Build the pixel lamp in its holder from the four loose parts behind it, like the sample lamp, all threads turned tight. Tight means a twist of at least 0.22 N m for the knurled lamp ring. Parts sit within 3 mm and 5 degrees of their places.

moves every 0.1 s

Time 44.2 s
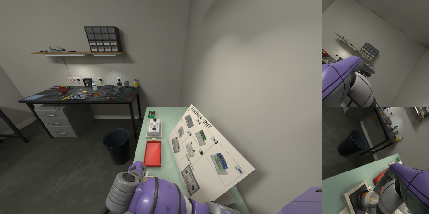C531 R480632314539591514463501593017t515523624i515565625m507545563r490544555e542608272 L391544301575513565559534426096t515512623i521394624m504394625r487393622e404596208 E480530

R500500500500502500500t500503499i500497499
Rt500499500i500501500
R500498501t500499500i500501500
R500496500t500498500i500502500
R500493500500500501500t500498500i500502500
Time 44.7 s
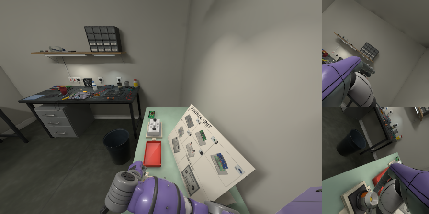C531 R480631314539591513465501594020t515521624i515567626m507545563r490544555e541608272 L391544301575513565559534426096t515512623i521394624m504394625r487393622e404596208 E480530

R501489500499500503500t500495500i500507500m500499502r500499502
R501486501498500505500t500490500i500513500m500499505r500498505
R501487500497500507500t500492500m500498507r500497506
R501489500497500508500t500497500m500499507r500498507
R501491500498500506500m499500506r500499505
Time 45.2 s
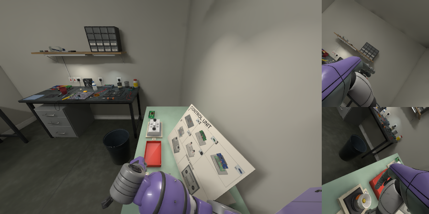C531 R480625314528595510465501594034t515513624i515580626m507543571r490540563e543608272 L391544301575512565559534426096t515512623i521394624m504394625r487393622e404596208 E480530

R501493501499500504500t500501500r500500504
R501497500499500502500
R500499500m500500501
hold
hold
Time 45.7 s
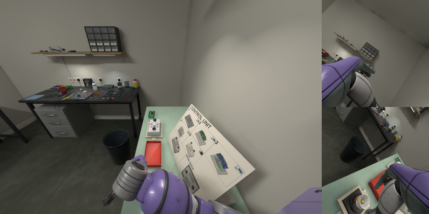C531 R480624315526596509465501594034t515513624i515581626m506543574r490541566e543608272 L391544301575512565559534426096t515512623i521394624m504394625r487393622e404596208 E480530

B497501500
B487504500
B473509500
B459514500
B448518500
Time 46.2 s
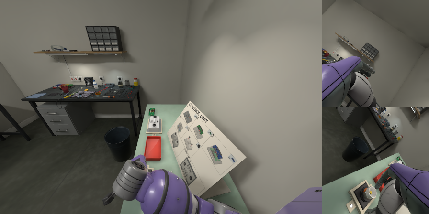C531 R480624314526596509465501594034t515513624i515581626m506543574r490541566e543608275 L391544301575513565559534426096t515512623i521394624m504394625r487393622e404596210 E480530

B443520499
B442521499
B445520499
B451517500
B461513500
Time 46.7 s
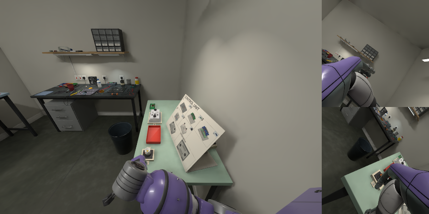C531 R480624315526596509465501594034t515513624i515581626m506543574r490541566e543608275 L391544301575512565559534427096t515512623i521394624m504394625r487393622e404596211 E480530

B474509500
hold
hold
hold
hold
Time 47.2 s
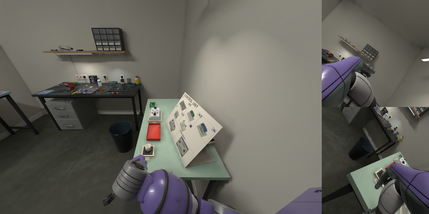C531 R480624314526596509465501594034t515513624i515581626m506543574r490541566e543608271 L391544301575513565559534426096t515512623i521394624m504394625r487393622e404596207 E480530

hold
hold
hold
hold
hold
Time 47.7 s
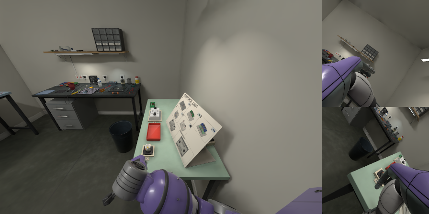C531 R480624315526596509465501594034t515513624i515581626m506543574r490541566e543608272 L391544301575513565559534426096t515512623i521394624m504394625r487393622e404596208 E480530

hold
R505499505498502505500t500505500i500494500
R511499511496506512500i500490500
R521499519493513521500i500495500
R530499524491520528500t500504500i500494500
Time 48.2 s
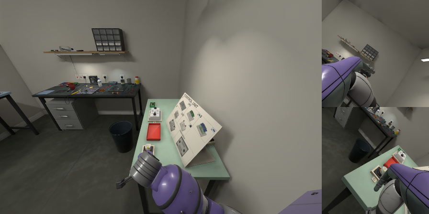C531 R486623320506600500477502597026t515518624i515574626m506543574r490541566e549609270 L391544301575512565559534426096t515512623i521394624m504394625r487393622e404596208 E480530

R539498525491528532500t500504500
R546498522492534533500
R550499516494539530500t500504500
R553499509495542525500i500495499e516505460
R555499503496545521500t500501500i500500499e515503462
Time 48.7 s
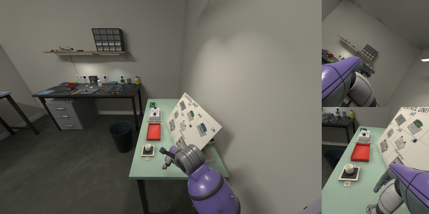C531 R508622328453588504537516591018t515523624i515569625m506543574r490541566e559613251 L391544301575512565559534426096t515512623i521394624m504394625r487393622e404596208 E480530

R556498500498545518500t500501500e516500467
R557498498498546516500i500502500e512499469
R555495498499544513500e508498477
R548494500499538511500e507498487
R543495502499532509500e507498495
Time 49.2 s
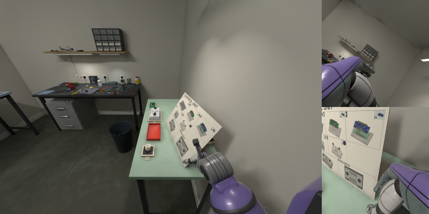C531 R536619329448574542583535543018t515523624i515570625m506543574r490541566e566612237 L391544301575512565559534426096t515512623i521394624m504394625r487393622e404596208 E480530

R537493505500526507500e501500501
R534492507500521507500e501500504
R529492508501517506500e501500507
R522493508501512505500e500500508
R513495506501507503500
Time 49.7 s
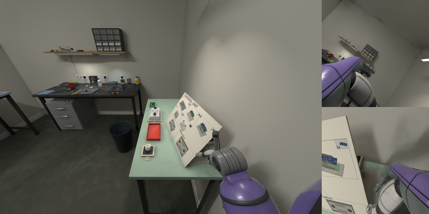C531 R551615333455568558588545516018t515523624i515570625m506543574r490541566e567612239 L391544301575513565559534426096t515512623i521394624m504394625r487393622e404596208 E480530

R506497504500504501500
hold
R501500500
hold
hold
R498500506t500503500i500499500
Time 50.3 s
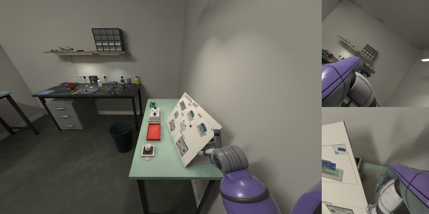C531 R552615334456568559588545514018t515523624i515570625m506543574r490541566e566612240 L391544301575513565559534426096t515512623i521394624m504394625r487393622e404596208 E480530

R497500513t500505500i500496500
R496499517
R497499517t500504500i500496500
R497500514501500500500t500503500i500496500
R498500510i500496500
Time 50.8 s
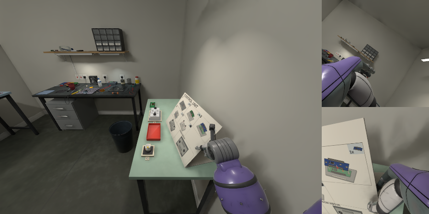C531 R551615341456568559588545514010t516529624i516565625m506543574r490541566e564612248 L391544301575513565559534426096t515512623i521394624m504394625r487393622e404596208 E480530

R498500506t500502500i500498500
Rt500507498i500494498m500500498r500500499
R500500501t499500500i499500500m500500501r500500501
Rt500503499i500496499m500500499r500500499
Rt500505499i501494499m500500498r500500497
Rt500499500i500501500m500500501r500499500
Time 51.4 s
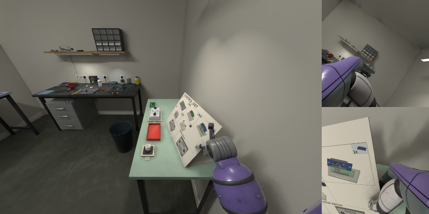C531 R550614343456568559588545514002t515534623i516560624m506543572r490541564e564612249 L391544301575513565559534426096t515512623i521394624m504394625r487393622e404596208 E480530

Rt500498501i500502501
Rt500496501i500500501r500500503
R500501500i500498501
Ri500497500
Ri500496500
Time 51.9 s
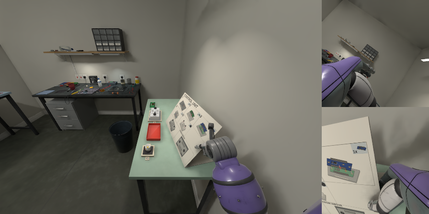C531 R550615343456568559588545514005t515531624i516559625m506543574r490540566e564612249 L391544301575513565559534426096t515512623i521394624m504394625r487393622e404596208 E480530

R498500500499500501500i500496500
R495500500i500496500
R491500500500501502500i501496500
R487500500501502502500i501495500e494501500
R483500500501503503500t500503500i501497499r500500499e499500502
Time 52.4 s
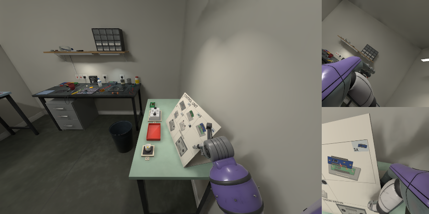C531 R547615343455567560587547513003t515531624i517554626m506543574r490540566e562613249 L391544301575513565559534426096t515512623i521394624m504394625r487393622e404596208 E480530

R481500500501503504500t500509498i501492497m500500498r500500498e502499504
R479500501501503504500t501515496i502487494m500500497r500500497e497500505
R479500502501503504500t501515495i502489493m500500497r500500497e495500506
R478500502502503504500t502517494i502489494m500500497r500500497e497500507
R478500502502503504500t502519494i503485493m500500497r500500497e494501506
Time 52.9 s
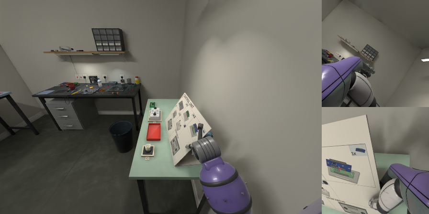C531 R536615343455562564585553509000t515537623i517549624m506543571r490540563e561612252 L391544301575513565559534426096t515512623i521394624m504394625r487393622e404596208 E480530

R479499503502503504500t502517495i503483493m500500497r500500497e489501505
R479500503501503504500t502515496i504481493m500500497r500500497e491500506
R482500503501503503500e496499507
R486500503501502502500t502516495m500500497r500501497e499499506
R490500502501501502500t502518493i503484493m500500497e498499504
